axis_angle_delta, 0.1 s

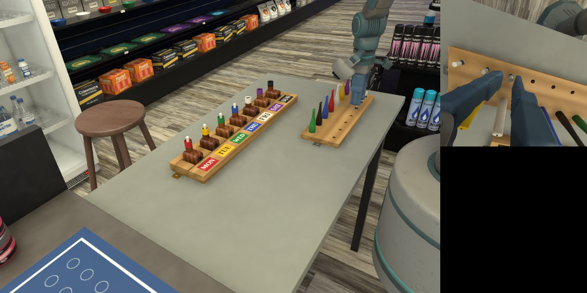R 473 -292 50, -1 1 -100, -29 96 1, 21. Base. Camera -75 642 559, 69 -47 -55, -60 -80 -8

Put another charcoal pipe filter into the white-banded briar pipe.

position: 0.0 0.0 -1.5
base: 0.0 0.0 0.0
